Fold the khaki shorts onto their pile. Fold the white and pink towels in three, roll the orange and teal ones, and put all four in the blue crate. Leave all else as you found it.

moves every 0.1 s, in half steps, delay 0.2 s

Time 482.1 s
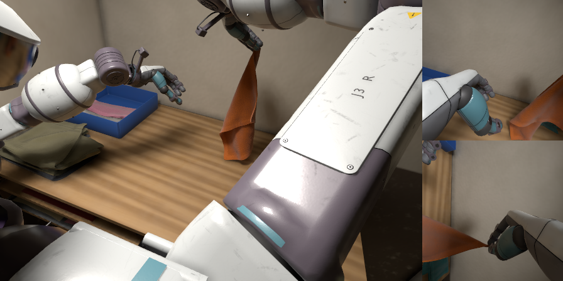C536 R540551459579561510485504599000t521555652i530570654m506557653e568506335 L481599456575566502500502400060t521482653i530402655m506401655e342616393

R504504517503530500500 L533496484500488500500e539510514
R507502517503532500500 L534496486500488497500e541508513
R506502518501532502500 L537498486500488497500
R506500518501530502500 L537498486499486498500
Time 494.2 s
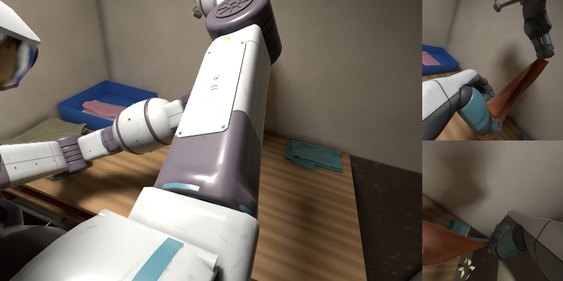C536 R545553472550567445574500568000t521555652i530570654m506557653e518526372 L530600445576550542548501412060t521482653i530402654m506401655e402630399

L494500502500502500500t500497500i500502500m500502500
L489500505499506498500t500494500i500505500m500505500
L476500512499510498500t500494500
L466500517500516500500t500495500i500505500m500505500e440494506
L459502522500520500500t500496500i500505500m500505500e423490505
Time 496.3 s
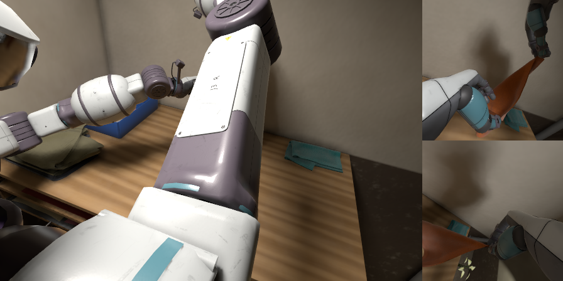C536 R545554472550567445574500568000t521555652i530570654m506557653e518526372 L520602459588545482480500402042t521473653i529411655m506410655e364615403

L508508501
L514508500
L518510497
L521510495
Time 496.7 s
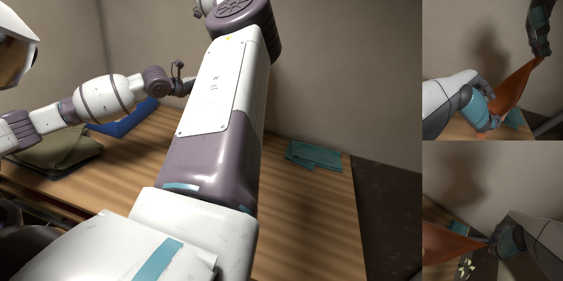C536 R545553472550567445574500568000t521555652i530570654m506557653e518526372 L521603460588544479477500403042t521473653i529411655m506410655e365614404

L524512493
L527512493
L529512492
L527512490e521506502
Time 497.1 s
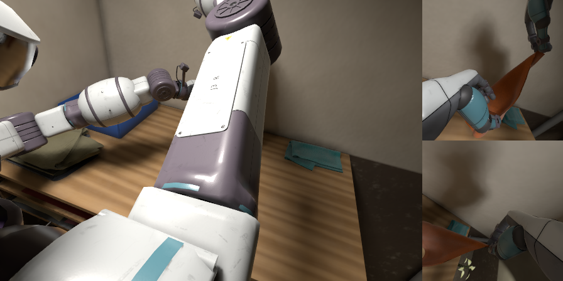C536 R545553472550567445574500568000t521555652i530570654m506557653e518526372 L526605459587544479477500403042t521473653i529411655m506410655e369616404

L523512491
L515506494
L509504496
L506502498
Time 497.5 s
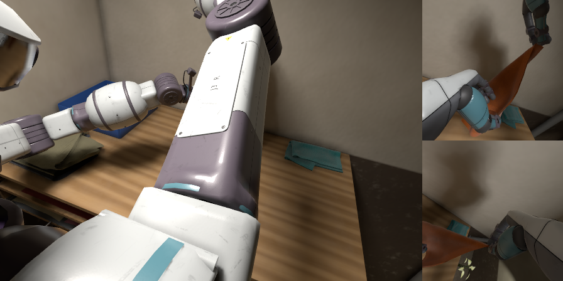C536 R545553472550567445574500568000t521555652i530570654m506557653e518526372 L531608457588544479477500403042t521473653i529411655m506410655e373618404

hold
L500500500
hold
hold
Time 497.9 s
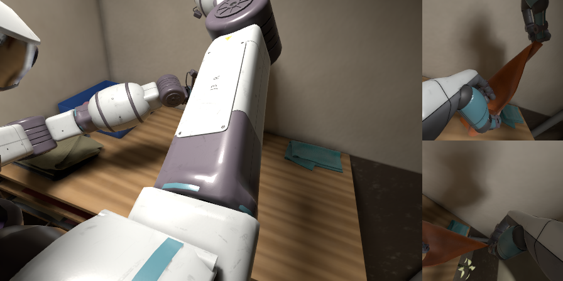C536 R545553472550567445574500568000t521555652i530570654m506557653e518526372 L533608457588544479477500403042t521473653i529411655m506410655e375619404

hold
hold
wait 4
L500500497500496500500
L504500495500494500500
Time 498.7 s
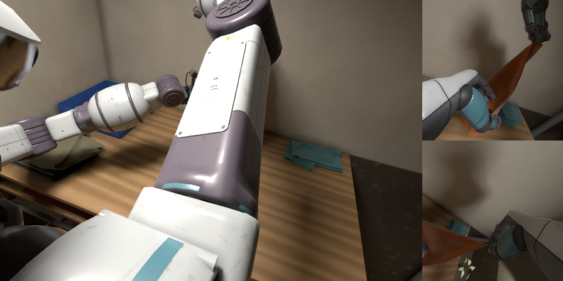C536 R545553472550567445574500568000t521555652i530570654m506557653e518526372 L533608457588544479477500403042t521473653i529411655m506410655e375619404

L506502491501492502500
L507502490501488502500
L509502489500488500500
L509502489500488500500
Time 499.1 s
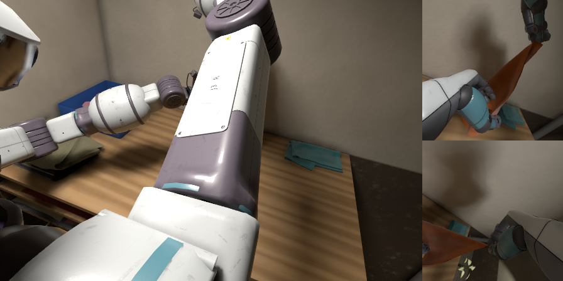C536 R545553472550567445574500568000t521555652i530570654m506557653e518526372 L533608456588544482480500402042t521473653i529411655m506410655e376621403

L506500491500490500500
L504502492500492500500
hold
hold
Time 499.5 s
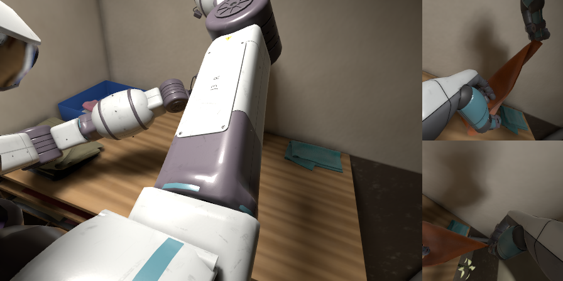C536 R545553472550567445574500568000t521555652i530570654m506557653e518526372 L535609454589544490489500401042t521473653i529411655m506410655e379626401

hold
L500500500t500499500i500503499m500502499
Lt500495500i500506499m500506499
Li500506500m500506500
hold
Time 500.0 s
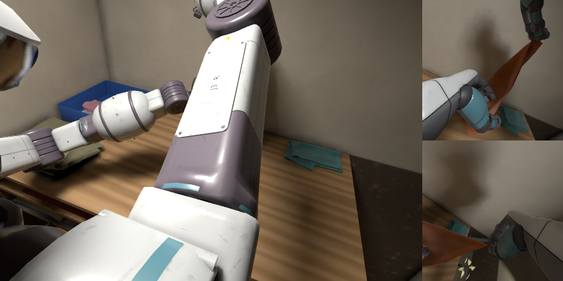C536 R545553472550567445574500568000t521555652i530570654m506557653e518526372 L535609454589544491490500400042t521473653i529411655m506411655e380627401

Lt500496500i500503500m500504500
Li500505500m500505500
Lt500497500i500505500m500505500
Lt500496500i500504500m500505500
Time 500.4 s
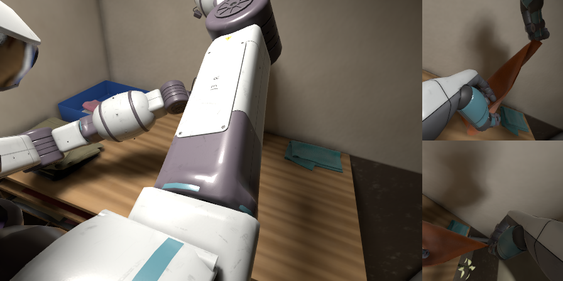C536 R545553472550567445574500568000t521555652i530570654m506557653e518526372 L535609454589544491490500400030t522468653i529417655m506417655e380627401

Lt500496500i500505500m500505500
Lt500496500i500505500m500505500
Lt500496500i500505500m500505500
Lt499496500i500505500m500505500
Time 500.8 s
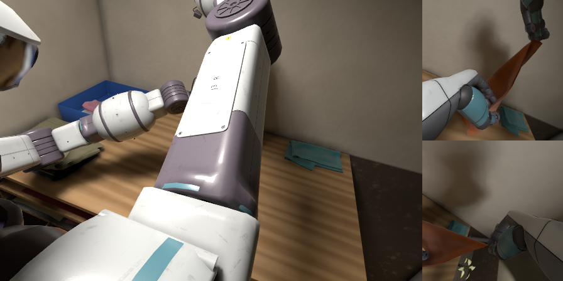C536 R545553472550567445574500568000t521555652i530570654m506557653e518526372 L535609454589544491490500400020t522464653i529423655m506423655e380627401

Lt499496500i500505500m500505500
Lt500496500i500505500m500505500
Lt500496500i500506500m500505500
Lt500495500i500506500m500505500
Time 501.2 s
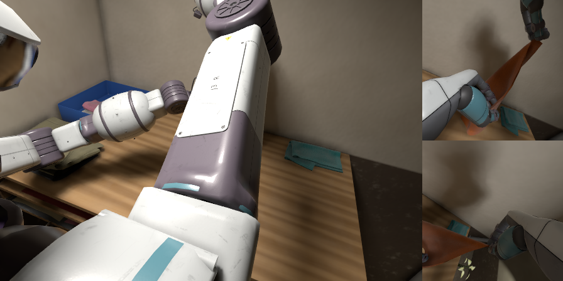C536 R545553472550567445574500568000t521555652i530570654m506557653e518526372 L535609454589544491490500400010t521459653i529429655m506429655e380627401

Lt500495500i500506500m500505500
Lt500495500i500506499m500506500
Lt500494500
Lt500496499m500501499
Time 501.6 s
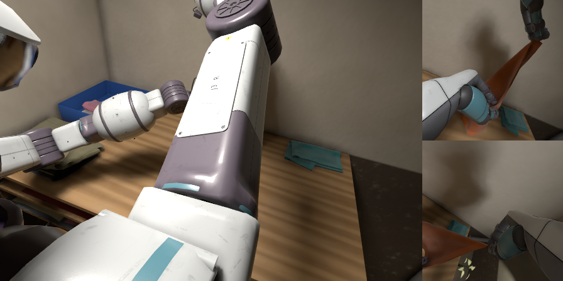C536 R545553472550567445574500568000t521555652i530570654m506557653e518526372 L535609454589544491490500400001t521456654i529434656m506435655e380627401

Lt501484495i500512495m500504497
Lt503472489i499521491m500509495
Lt504461482i498528487m501513493
Lt504462483
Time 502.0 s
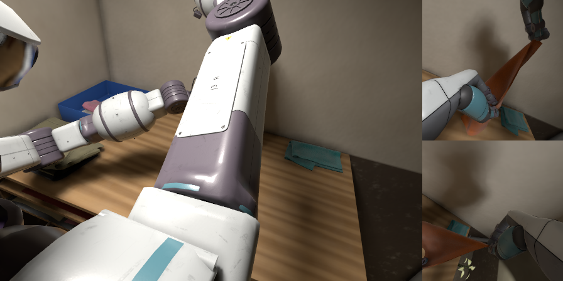C536 R545553472550567445574500568000t521555652i530570654m506557653e518526372 L535609454589544491490500400000t522455654i530435656m506438654e380627401

hold
hold
hold
hold
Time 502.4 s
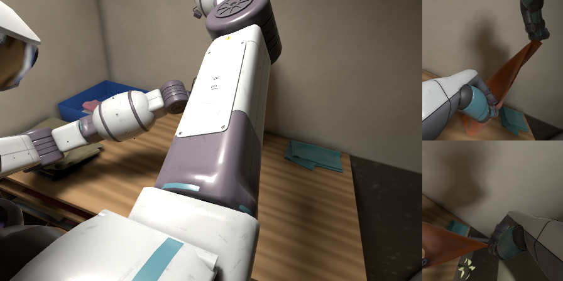C536 R545553472550567445574500568000t521555652i530570654m506557653e518526372 L535609454589544491490500400000t522454654i531436655m508440654e380627401

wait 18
R500500500501500502500e507506500 L498500501
Re516508498 L493500505501500502500
R503500500504498502500 L488498511502502503500
R501498502506496501500e529502492 L482496515503504505500
R501498502508494504500 L475492520503504508500
